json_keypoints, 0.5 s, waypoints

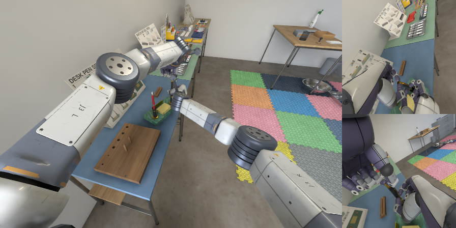R 796 151 898, 57 70 -44, 78 -63 0, 1, tips 17 35 108, 19 58 109, 6 45 63, -10 43 56, -22 42 51. L 794 152 954, -3 -1 -100, -79 -61 2, 0, tips 18 -35 106, 18 -57 109, 6 -44 69, -10 -40 61, -21 -40 55. Head 12 44. Camera 130 17 1350, 71 15 -69, 20 -98 0
{"right": {"points": [727.6, 67.6, 950.4, 787.5, 157.9, 897.6, 803.7, 144.7, 897.6], "thumb": [17.4, 35.4, 107.5], "index": [18.6, 57.6, 109.1], "middle": [6.0, 45.3, 62.8], "ring": [-9.9, 43.4, 55.8], "little": [-21.6, 41.9, 50.8]}, "left": {"points": [797.0, 152.4, 1074.3, 785.8, 145.4, 954.6, 801.9, 157.8, 954.1], "thumb": [18.2, -35.1, 106.2], "index": [18.3, -57.3, 108.6], "middle": [6.5, -43.6, 69.2], "ring": [-9.9, -40.3, 61.4], "little": [-20.7, -40.0, 55.2]}, "head": [0.206, 0.763]}

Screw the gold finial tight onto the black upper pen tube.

{"right": {"points": [729.0, 67.3, 949.6, 789.1, 157.2, 896.7, 804.6, 144.6, 896.7], "thumb": [21.2, 64.0, 81.8], "index": [25.1, 31.5, 86.8], "ring": [-10.1, 42.8, 56.3], "little": [-21.0, 41.1, 51.6]}, "left": {"points": [798.2, 151.9, 1072.5, 785.8, 148.3, 952.7, 804.7, 154.6, 952.2], "thumb": [22.2, -61.8, 86.4], "index": [25.3, -30.4, 84.7], "middle": [6.5, -43.6, 64.2], "ring": [-9.8, -41.2, 57.2], "little": [-21.1, -40.6, 52.4]}}
